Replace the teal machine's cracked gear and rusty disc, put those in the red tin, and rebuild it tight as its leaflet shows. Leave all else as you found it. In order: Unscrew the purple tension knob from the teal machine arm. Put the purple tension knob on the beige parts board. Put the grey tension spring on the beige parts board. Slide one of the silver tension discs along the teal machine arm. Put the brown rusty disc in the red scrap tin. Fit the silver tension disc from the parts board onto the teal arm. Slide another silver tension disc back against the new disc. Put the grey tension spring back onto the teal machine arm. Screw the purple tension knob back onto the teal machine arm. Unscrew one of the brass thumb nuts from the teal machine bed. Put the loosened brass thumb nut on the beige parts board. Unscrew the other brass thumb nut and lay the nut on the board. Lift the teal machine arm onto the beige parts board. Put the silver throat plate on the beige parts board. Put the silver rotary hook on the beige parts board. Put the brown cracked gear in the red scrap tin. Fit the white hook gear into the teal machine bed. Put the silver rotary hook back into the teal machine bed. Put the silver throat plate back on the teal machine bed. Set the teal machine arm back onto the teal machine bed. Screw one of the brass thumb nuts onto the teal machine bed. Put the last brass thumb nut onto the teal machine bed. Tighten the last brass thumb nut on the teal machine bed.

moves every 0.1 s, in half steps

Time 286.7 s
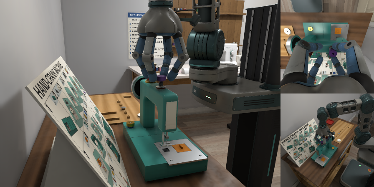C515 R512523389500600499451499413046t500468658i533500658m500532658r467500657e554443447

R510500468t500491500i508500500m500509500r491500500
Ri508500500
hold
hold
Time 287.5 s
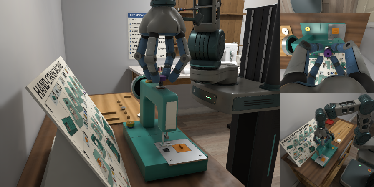C515 R513523386500600500451500413040t500471658i530500658m500530658r469500658e553443444

Rt500513500i487500500m500487500r512500500
Rt500511500i488500500m500488500r512500500
Ri497500499m500498499r506500499
R500500500t500503499i496500498m500495498r502500499
Rt500507496i488500494m500487494r508500496
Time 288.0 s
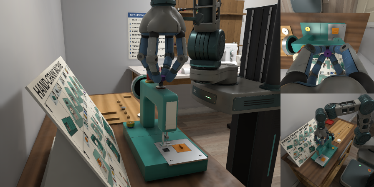C515 R513523386500600500451500413023t500481659i521500659m500522659r480500658e553443444

Rt500511493i481500491m500480490r515500492
Rt500514492i478500489m500477488r519500490
hold
Rt500513494r517500491
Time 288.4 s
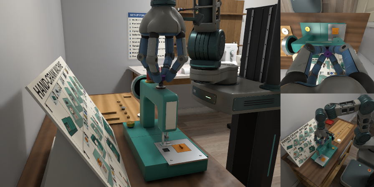C515 R513523386500600500451500413020t500482657i520500658m500521659r481500657e553443444

hold
hold
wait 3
R500496500
R500492500
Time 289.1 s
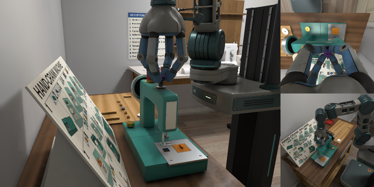C515 R513523386500600500451500413020t500482657i520500658m500521659r481500657e553443444

R500492500
hold
hold
hold
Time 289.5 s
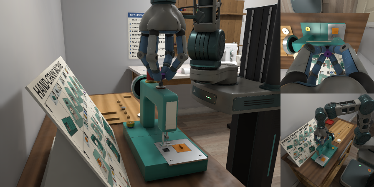C515 R513522386500600500451500413020t500482657i520500658m500521659r481500657e553443444

R500480500
R503458503
R519448510
R538450523
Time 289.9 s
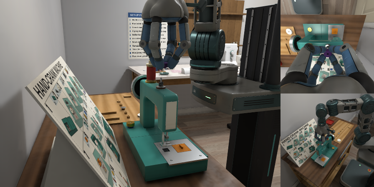C515 R514515387500600500451500413020t500482657i520500658m500521659r481500657e555443446

R555460540
R560474559
R544490580t500512494i479501489m501477488r517501491
R522502597i479501489m501477488r517501491
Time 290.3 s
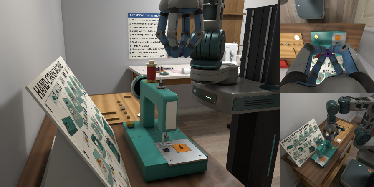C515 R526509401499600499451499413020t500482657i520500658m500521659r481500657e564442460

R504508607i479501489m501477488r517501491
R496512610i479501489m501477488r517501491
R494516610i479502489m501477488r517502491
R490518608i479502489m501477488r517502491
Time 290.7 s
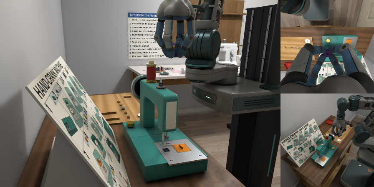C515 R526512424500600499451499413020t500482657i520500658m500521659r481500657e572446477

R482528602i479502489m501477488r517502492
R472538594i479502489m501477488r517502492
R463550586i479502489m501477488r517502492
R457558579i479502489m501477488r517502491e501500507
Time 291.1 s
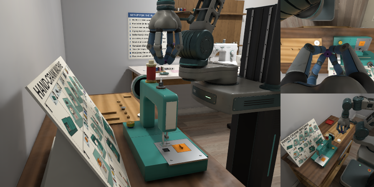C515 R520521443500600499451499413020t500482657i520500658m500521659r481500657e577450486

R451564575i479502489m501477488r517502491
R450566574i479502489m501477488r517502491
R451566575i479502489m501477488r517502492
R451564575i479502489m501477488r517502492e447482521
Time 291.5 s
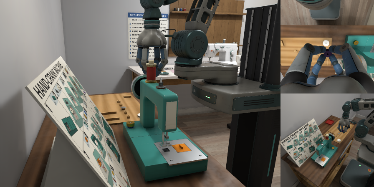C515 R511533457501600500451500413020t500482657i520500658m500521659r481500657e573447486

R451564573i479502489m501477488r517502492e426478549
R451564573i479502489m501477488r517502491e421478549
R453564571i479502489m501477488r517502491e422482529
R455566567i479502489m501477488r517502491
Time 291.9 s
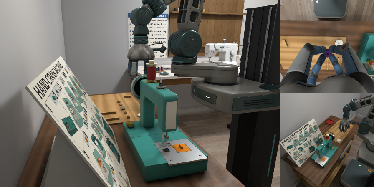C515 R501547472501600500451500413020t500482657i520500658m500521659r481500657e557443493

R463568552i479502489m501477488r517502491
R476568536i479502489m501477488r517502491
R487570519t500511495i479503489m501477488r517503491e428506501
R494572508i479503489m501477488r517503491e426512502
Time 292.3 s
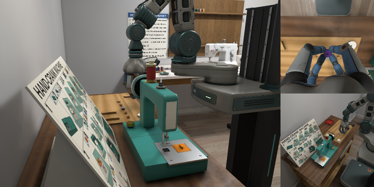C515 R495563481501600500451500413020t500482657i520500658m500521659r481500657e541442493

R497564503i479503489m501476487r517503491e434516496
R499552498i479503489m501476487r517503491e448516491
R499530498i479503489m501476487r517503491
Ri479503489m501476487r517503491
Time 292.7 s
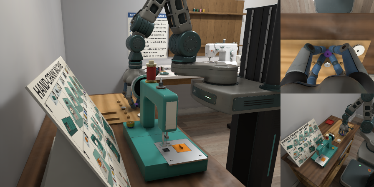C515 R495573481500600500451500413020t500482657i520500658m500521659r481500657e530445492

Ri479503489m501476487r517503491
Ri479503489m501476487r517503491
Ri479503489m501476487r517503491
R500504500i479503489m501476487r517503491
R503510500i479503489m501476487r517503491
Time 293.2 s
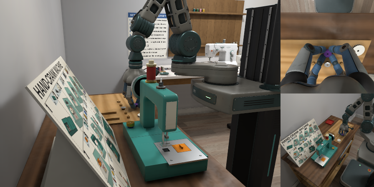C515 R495573481500600500451500413020t500482657i520500658m500521659r481500657e529445492

R502512499i479503489m501476487r517503491
R500512500i479503489m501476487r517503491e488506505
R500510500i479503489m501476487r517503491
R501500502i479503489m501477488r517503491e500498494
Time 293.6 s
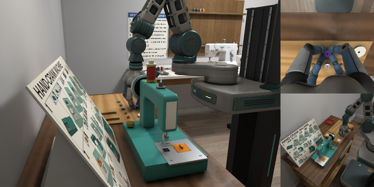C515 R495574481500600500451499413020t500482658i519500658m500521658r481500657e528446493

Ri479503489m501477488r517503491
Ri480503489m501477488r517503491
Ri480503489m501477488r517503491
Ri480503489m501476488r517503491
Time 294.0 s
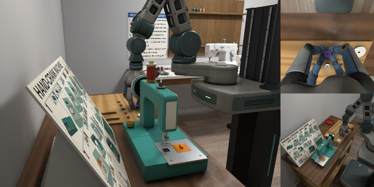C515 R495574481500600500451500413020t500482658i519500658m500521658r481500657e528446492

Ri480503489m501476487r517503491
R498500501t500506498i489502495m501488495r509502496
Rt500501500i501500500m500500499r501500500
Rt500498500i502500500m500502500r498500500
